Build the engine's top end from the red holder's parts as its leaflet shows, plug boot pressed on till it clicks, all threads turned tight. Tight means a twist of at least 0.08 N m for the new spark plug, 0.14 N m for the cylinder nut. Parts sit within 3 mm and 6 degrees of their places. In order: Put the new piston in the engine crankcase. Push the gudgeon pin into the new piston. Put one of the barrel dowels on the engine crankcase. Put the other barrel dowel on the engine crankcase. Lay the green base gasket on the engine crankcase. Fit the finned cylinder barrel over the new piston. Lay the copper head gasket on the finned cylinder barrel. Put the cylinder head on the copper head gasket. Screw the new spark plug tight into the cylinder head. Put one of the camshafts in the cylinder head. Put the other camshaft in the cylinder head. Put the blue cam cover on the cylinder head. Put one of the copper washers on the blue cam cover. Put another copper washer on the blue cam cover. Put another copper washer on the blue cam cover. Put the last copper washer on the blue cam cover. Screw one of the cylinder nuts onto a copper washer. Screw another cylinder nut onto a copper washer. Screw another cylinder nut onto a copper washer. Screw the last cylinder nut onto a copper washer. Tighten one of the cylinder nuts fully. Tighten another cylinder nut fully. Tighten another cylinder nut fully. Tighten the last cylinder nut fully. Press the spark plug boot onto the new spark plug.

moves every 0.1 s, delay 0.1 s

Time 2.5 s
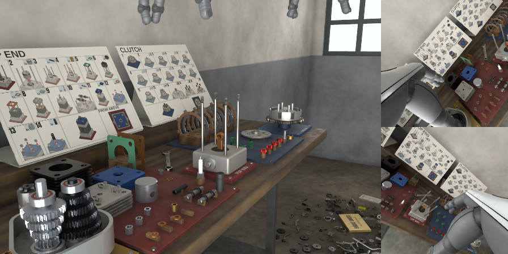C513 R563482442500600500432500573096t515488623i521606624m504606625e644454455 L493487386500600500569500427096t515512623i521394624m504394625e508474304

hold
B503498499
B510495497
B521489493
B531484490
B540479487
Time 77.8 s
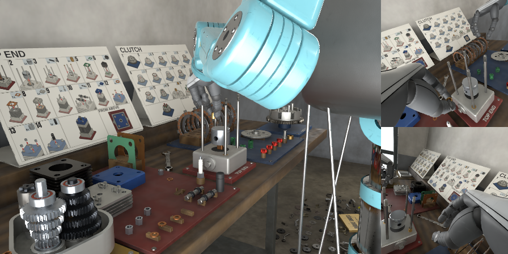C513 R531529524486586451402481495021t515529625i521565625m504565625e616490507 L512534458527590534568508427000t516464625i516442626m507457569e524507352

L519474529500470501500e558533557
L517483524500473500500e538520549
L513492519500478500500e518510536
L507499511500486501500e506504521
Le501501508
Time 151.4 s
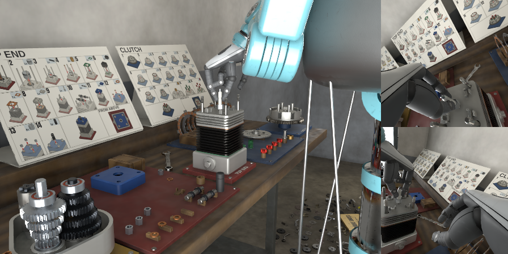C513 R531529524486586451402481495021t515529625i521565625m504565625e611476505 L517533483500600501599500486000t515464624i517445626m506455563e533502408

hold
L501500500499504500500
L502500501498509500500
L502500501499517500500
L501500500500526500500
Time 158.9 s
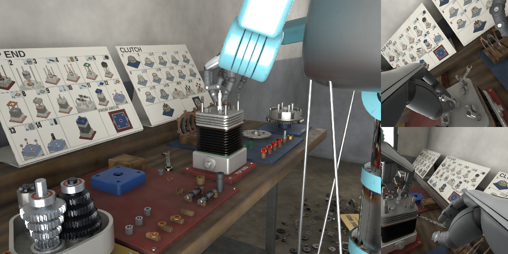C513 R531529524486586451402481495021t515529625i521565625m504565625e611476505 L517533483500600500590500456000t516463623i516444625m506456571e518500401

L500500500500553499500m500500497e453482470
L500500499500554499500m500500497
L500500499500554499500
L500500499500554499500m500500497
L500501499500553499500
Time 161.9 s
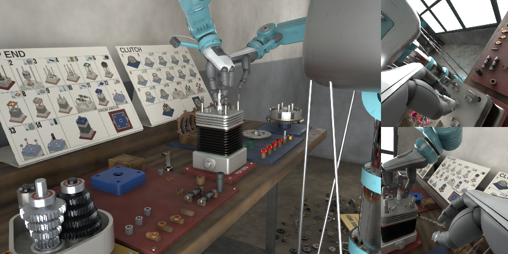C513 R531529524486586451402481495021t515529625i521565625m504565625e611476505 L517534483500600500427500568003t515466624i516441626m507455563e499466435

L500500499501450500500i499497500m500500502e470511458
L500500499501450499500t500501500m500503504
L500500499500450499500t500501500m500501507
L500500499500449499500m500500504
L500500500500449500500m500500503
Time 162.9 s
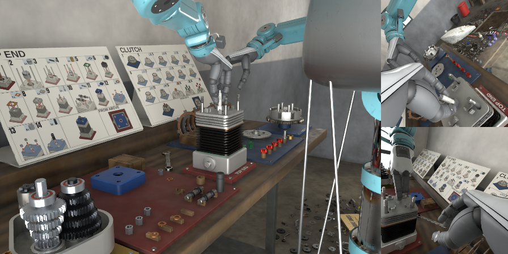C513 R531529524486586451402481495021t515529625i521565625m504565625e611476505 L517534482500600499453499412007t515469624i516437626m507457572e484475394

L501500500500452500500m499500502
L500500501500450500500m500499502
L500500501500449501500
L500500501500449501500
L500500501500449501500
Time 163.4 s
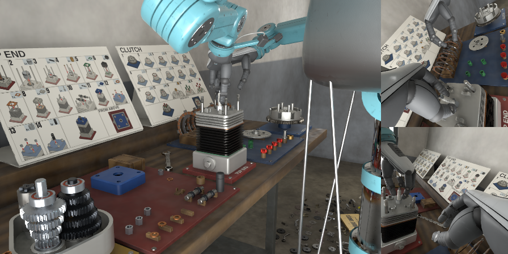C513 R531529524486586451402481495021t515529625i521565625m504565625e611476505 L517533483501600500540500409007t515469624i516437626m507456574e501492393

L500501500499449501500e543521528
L501501500499449500500
L501501500499449500500
L501501499498462501500
L502501499498482501500
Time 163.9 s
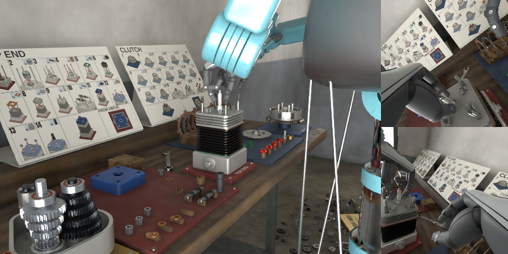C513 R531529524486586451402481495021t515529625i521565625m504565625e611476505 L517533483501600501597499477008t515469624i516437626m507456575e522499408

hold
hold
Li500501500
Lt500496501i500506500
L500500500
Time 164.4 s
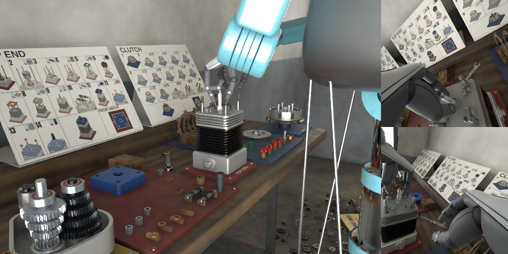C513 R531529524486586451402481495021t515529625i521565625m504565625e611476505 L517534483500600500599500485007t515469624i516437626m507456575e523499409

L499500500t500496500i501506500
Lt500494500i500502500
Lt500494499
Lt500498499i501504499
Lt501493497i502511496m500500498
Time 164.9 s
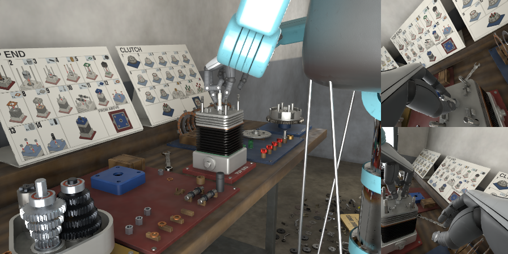C513 R531529524486586451402481495021t515529625i521565625m504565625e611476505 L517534483500600500599500485000t515464625i516442626m507456575e523499409

Lt501488495i503517494m500500497
Lt502485494i503518493m500500497
Lm500500497
Lm500500497
Lm500500497
Lm500500497
hold
L501500500500502500500m500500497
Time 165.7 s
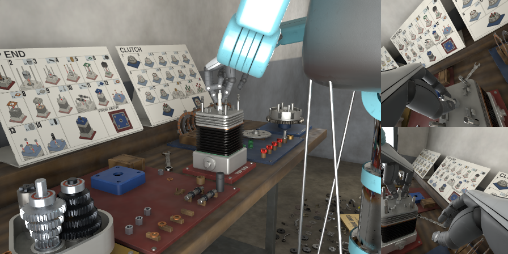C513 R531529524486586451402481495021t515529625i521565625m504565625e611476505 L517534483500600500599500485000t515463624i517444626m507456568e523499409

L501500500500506500500e492499496
L501499500500514500500m500500497
L500499500500522500500
L500500500500533499500m500499497
L499500500500545499500
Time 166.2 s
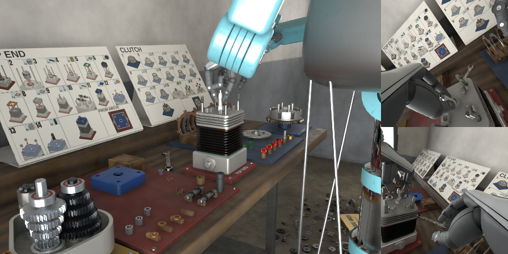C513 R531529524486586451402481495021t515529625i521565625m504565625e611476505 L517534483500600500592500460000t516463624i517444626m507456564e515498403

L499500499500552500500e454481468
L500500499500554500500
L500500499500554499500
L500500499500554498500
L500500499500553499500
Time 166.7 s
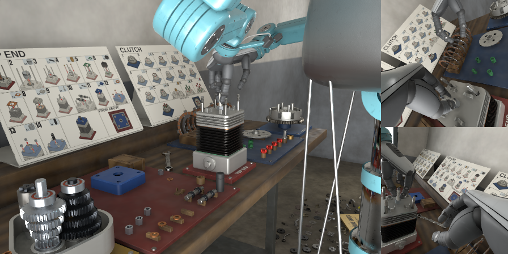C513 R531529524486586451402481495021t515529625i521565625m504565625e611476505 L517534483499600499519500402000t517463624i517444626m507455563e492485391

L500500499500551499500
L499500499499549499500e475464519
L499500499499547499500e480464528
L498500499499545499500
L498500500500547500500
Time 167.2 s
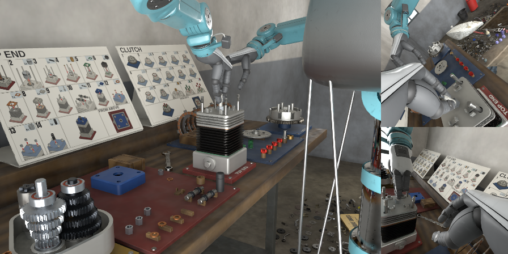C513 R531529524486586451402481495021t515529625i521565625m504565625e611476505 L517534483500600500433500425000t517463624i517444626m507455563e481468401

L498500499500551500500
L498500500499553500500
L498500500499554500500t499487496e521492552
L498500499499555500500
L498500499499555501500
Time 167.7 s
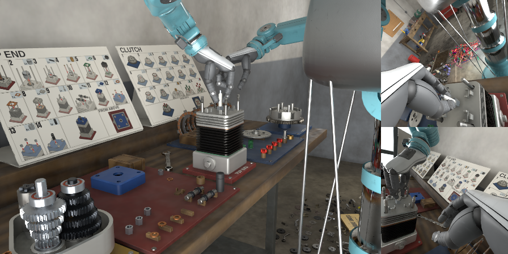C513 R531529524486586451402482495021t515529625i521565625m504565625e611476504 L517534483501600501401500511000t516462624i517443626m507455563e491466424

L499500500499555501500
L499500500500555501500
L499500500500554501500
L499500500500552501500e523490523
L499500500500534501500t502486495
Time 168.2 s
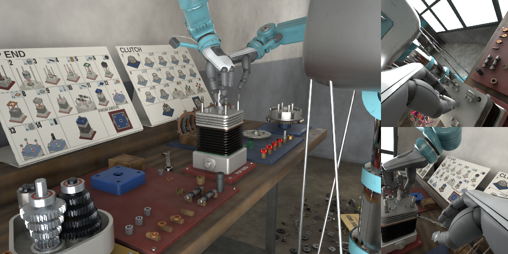C513 R531529524486586451402481495021t515529625i521565625m504565625e610476505 L517534483501600500457500590000t515463624i517444626m507455563e507461443

L499500500500513500500
hold
hold
L500500500500500500500
hold
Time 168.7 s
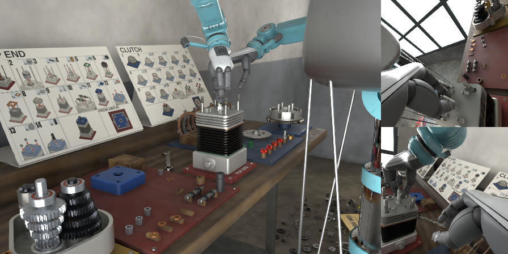C513 R531529524486586451402481495021t515529625i521565625m504565625e610476505 L517534483501600500478500597000t515463624i517444626m507455563e508461444

hold
hold
L500500500500500500500
hold
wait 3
L499500500500497500500t501493498i501509497
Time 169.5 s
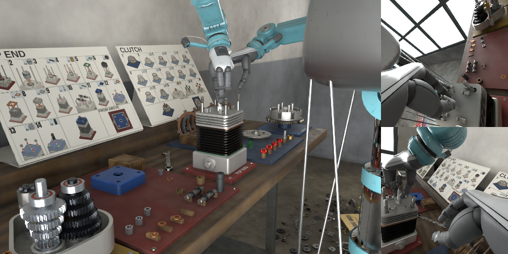C513 R531529524486586451402481495021t515529625i521565625m504565625e610476505 L517534483500600499478501598000t516463624i517444626m507455563e508461444

L499500500500494500500t499500500i500501500
L499500500501488500500t500501500i500499500
L499500500501480500500t500501500i500498500
L500500500500467500500t501502500
L500501500500456500500t501503500i500498500
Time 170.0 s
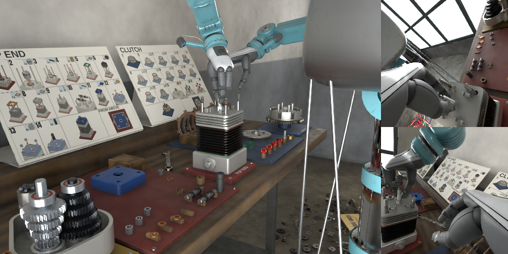C513 R531529524486586451402481495021t515529625i521565625m504565625e610476505 L517534483500600500455500589002t515465624i516441626m507455563e505462441

L500501500500451500500t500505500i499494499m500501504e472507472
L499500499500450500500i499495499
L500499499500450499500i499497500m500501508
L500500499500450499500m500500505
L500500500500449500500e474506453
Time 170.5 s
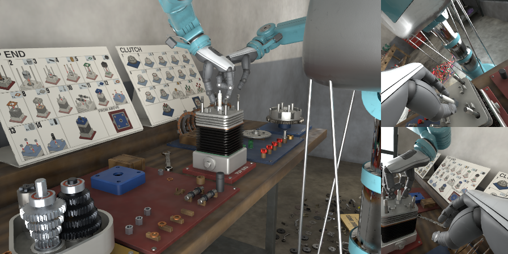C513 R531529524486586451402481495021t515529625i521565625m504565625e610476504 L516534483500600500402500519009t515470624i515436626m507456569e489467422

L501500500500449500500m499500502
L501500499501450499500m499500502
L501500499501451499500
L501500499500453500500m500500502
L502500499500456500500m500500502
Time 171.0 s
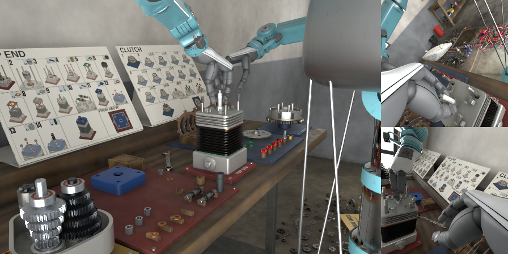C513 R531529524486586451402481495021t515529625i521565625m504565625e611476505 L516534482500600499426499433009t515470624i515436626m506456572e481468400

L502500500500457499500e504513478
L501500500501457499500
L500500500500455500500m500500501
L500500501500452501500
L500500502500449501500
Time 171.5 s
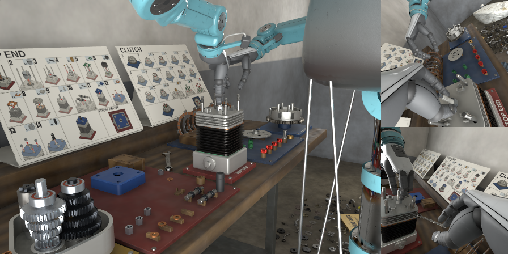C513 R531529524486586451402481495021t515529625i521565625m504565625e610476504 L517534482501600499498499400009t515470624i515436626m506456574e487479392

L500500501500449501500
L500500501500449501500
L500500500500449501500e539525527
L500501500499449501500
L500501500499449501500
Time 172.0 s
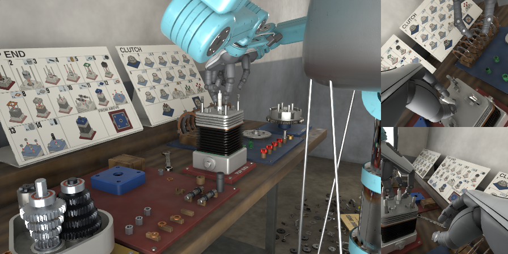C513 R531529524486586451402481495021t515529625i521565625m504565625e611476505 L517534483501600501580500440009t515470624i515436626m506456574e507494403

L501501500499457500500
L502501499499476500500e519502519
hold
L500500500499499501500
hold
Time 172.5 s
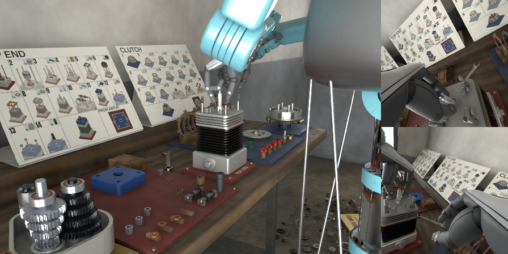C513 R531529524486586451402482495021t515529625i521565625m504565625e611476505 L517534483500600500599500485009t515470624i515436626m506456574e517496411

hold
Lt500496500i501506500
Lt500495500i501507500
Lt500495500i501507500
Lt500495500i500506500
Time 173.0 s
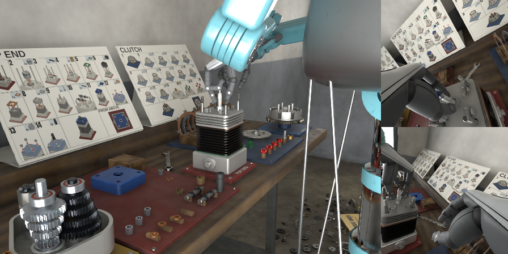C513 R531529524486586451402481495021t515529625i521565625m504565625e611476505 L517534483500600500599500485003t515466624i516441626m506456574e517496411

Lt500496500i500502499
Lt500495500
Lt500496498i501510497
Lt501491496i503516495m500500497
Lt502486494i504522492
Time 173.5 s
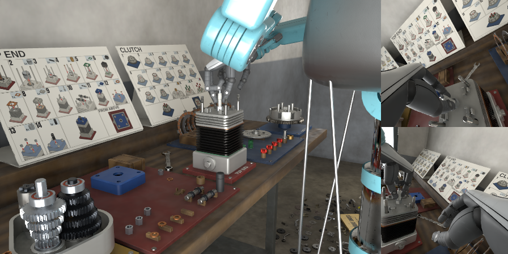C513 R531529524486586451402481495021t515529625i521565625m504565625e611476505 L517534483500600500599500485000t515463624i516442626m506456574e517496411

L500500500i503519493m500500497
Lt501484494m500500497
Lt502484494m500500497
Lt503486496i503515495m500500497
Lm500500497
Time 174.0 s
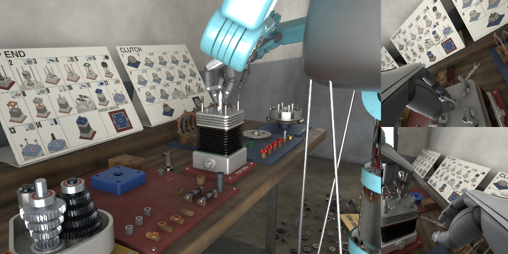C513 R531529524486586451402481495021t515529625i521565625m504565625e611476505 L517534483500600500599500485000t514464624i516445626m506456569e517496411

L500500500500502500500i503515494m500500497
L500500500500505500500t502488496i501513495m500500497
L500500500500511500500t502492498i500508497m500500497
L500500500500519499500
L500500500500529499500m500499498
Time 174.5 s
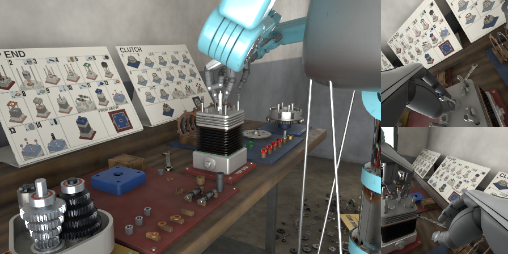C513 R531529524486586451402481495021t515529625i521565625m504565625e611476505 L517534483500600500596500473000t515464625i516444626m506456565e513495408

L500500500500542500500e465487473
L500500500500551500500
L500501499500553499500t500491497i502510497
L500501499500554499500t500490496i502512496e459470477
L500500499500554499500t499488496i502514495
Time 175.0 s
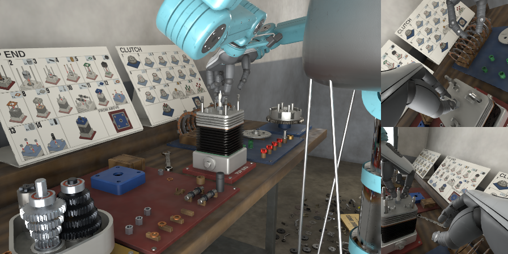C513 R531529524486586451402481495021t515529625i521565625m504565625e610475504 L517534483500600499544499410000t517464624i516444626m506455563e493485394

L500501499500553499500t499488495i502516494
L500501500500549499500t499486495i503517493e473464506
L499500499500545499500t500485495i503519493
L498500499500542499500i503518493
L497501500499540499500
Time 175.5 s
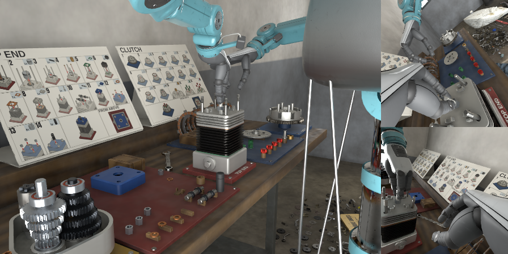C513 R531529524486586451402482495021t515529625i521565625m504565625e611476505 L517534482500600500455500411000t516463624i516444626m506455563e480468397

L497501500499541500500
L498500500500545500500
L498500500500550500500
L498500500499553500500
L498500501499554500500
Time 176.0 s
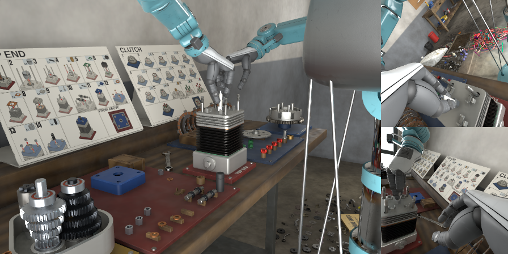C513 R531529524486586451402481495021t515529625i521565625m504565625e611476504 L517534483500600501404500473000t517462624i516443627m506455563e485466415

L499501500499555500500t499487495i504520492
L499500500499555501500e532489551
L499500500499555501500
L499500500500555501500e534487539
L502499501500555500500t504488496i497512495
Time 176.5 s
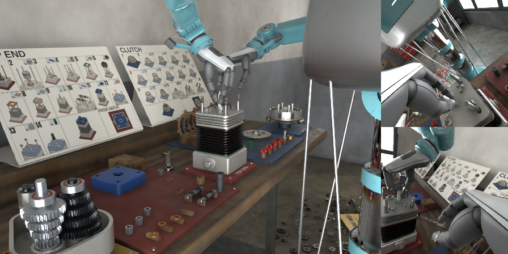C513 R531529524486586451402482495021t515529625i521565625m504565625e610476505 L516534483501600500426500568000t513459623i521456622m506455563e501461439

L503499500500551501500i498505498
L503499500500532500500
Lt505488496i500507497
L504500500499502500500
Lt507487496
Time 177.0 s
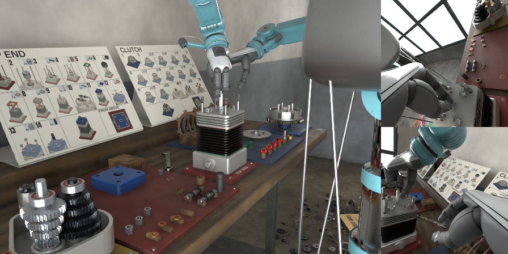C513 R531529524486586451402482495021t515529625i521565625m504565625e610475504 L515534483500600500476500597000t509460623i518456623m506455563e508460445

L505500499500500500500i501508497
hold
hold
L502500500t507484495i502509495
L500499500t507489497i501502499m500500502
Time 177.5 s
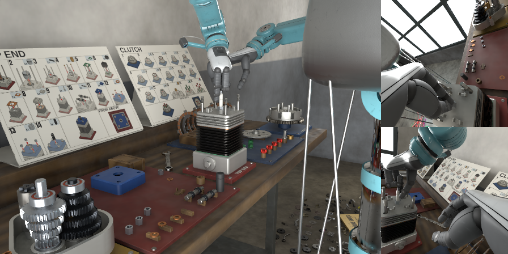C513 R531529524486586451402482495021t515529625i521565625m504565625e610475505 L516534483500600500477500597000t509461623i518458622m506455563e508460445

L500496500t506501500i498489502m500501507
L501494499t506509501i497480503m500500508
L501492499500500500500i497481502m500500506
L501492500i498485502m500500505
Li499493501m500500502
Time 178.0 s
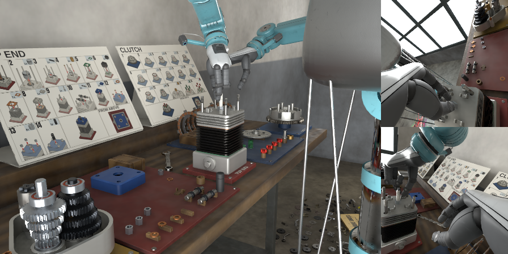C513 R531529524486586451402481495021t515529625i521565625m504565625e610475504 L515531483500600500477500597005t515468624i516440625m506456571e506458444

Li499498500m500500502
L500500500m500501501
Lm500501501
hold
L502500500500498500500
L504500500500495500500
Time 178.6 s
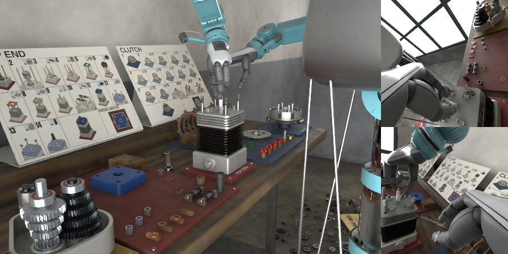C513 R531529524486586451402481495021t515529625i521565625m504565625e610475505 L516530483500600500476500597008t515469624i515437625m506456574e506458444

L503500500500489500500
L501500500500480500500
L499500499500467500500e484502488
L499501499500456500500
L499500500500451500500
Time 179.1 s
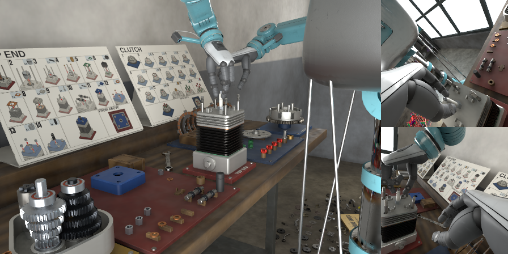C513 R531529524486586451402481495021t515529625i521565625m504565625e611476505 L517531483500600500434500575008t515469624i515437625m506456574e500460439

L500500500500450500500e469506464
L500500499501450500500
L500500499501449499500
L500500499500449499500e474504454
L500500499500450500500
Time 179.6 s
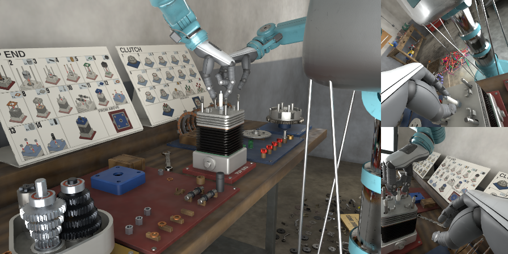C513 R531529524486586451402482495021t515529625i521565625m504565625e610476505 L516531483500600499400500490008t515469624i515437625m506456574e484463417

L500500500500452500500
L500500500501453500500
L501500499501455500500
L503500498500458499500e498509473
L503500500500458499500e509528473
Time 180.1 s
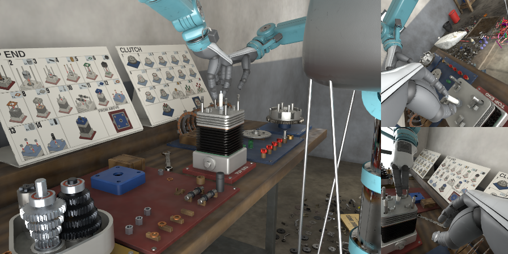C513 R531529524486586451402481495021t515529625i521565625m504565625e610475505 L517531482500600499442499419008t515469624i515437625m506456574e478464399

L501501500500454500500e517536476
L499500500500451500500
L499499501501450500500
L499500502501449501500
L500500501500449501500
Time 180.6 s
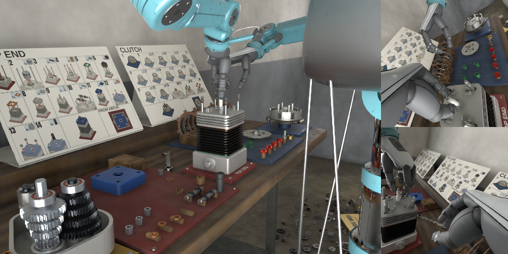C513 R531529524486586451402481495021t515529625i521565625m504565625e610475504 L517530483501600500526500403008t515469624i515437625m506456574e490482393

L500501501499449501500
L500501500499448501500
L500501500499449501500e540520533
L501501500499449501500
L501500500499457500500e531506533
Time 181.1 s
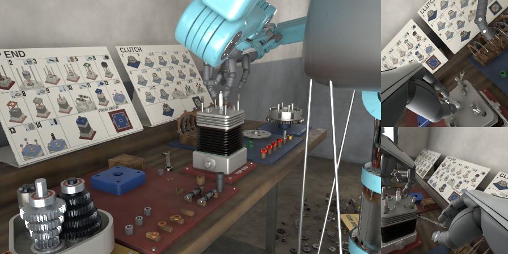C513 R531529524486586451402481495021t515529625i521565625m504565625e611476505 L517530483501600501594500465008t515469624i515437625m506456574e511494407

L502500499499476500500
hold
hold
hold
L502504500
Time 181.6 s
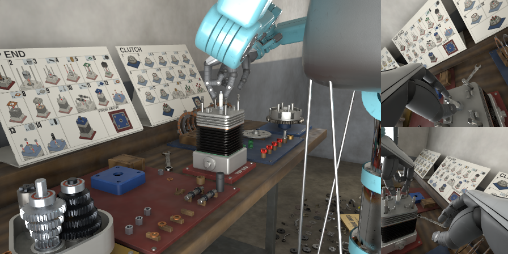C513 R531529524486586451402481495021t515529625i521565625m504565625e611476505 L517530483500600500599500485008t515469624i515437625m506456574e514495412

L503507500
L502508500
L500508500
L500505500
L500502500
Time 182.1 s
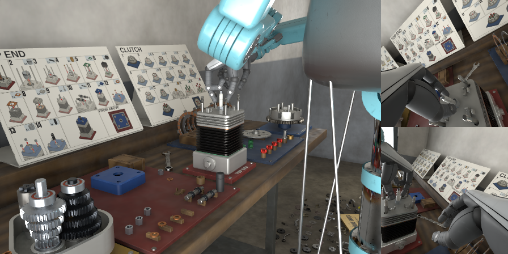C513 R531529524486586451402481495021t515529625i521565625m504565625e611476505 L518534483500600500599500485008t515469624i515437625m506456574e516495411

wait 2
Lt500498500i500502500
Lt500496500i500504500
hold
Lt500496500i500504500
Lt500496500i501504500
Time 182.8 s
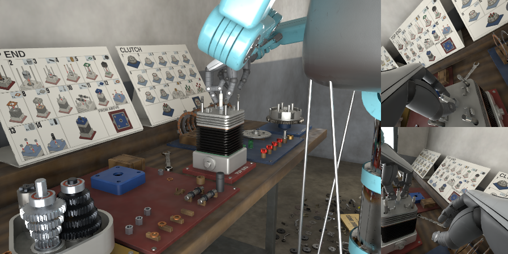C513 R531529524486586451402481495021t515529625i521565625m504565625e611476505 L518534483500600500599500485002t515466624i516440625m506457574e516495411

Li501504500
Li500499500
Lt500496498i500505498m500500499
Lt501490496i501511496m500500497
Lt502486494i503516494
Lt502486495m500500497
Li502514495m500500497
Lm500500497
Lm500500497
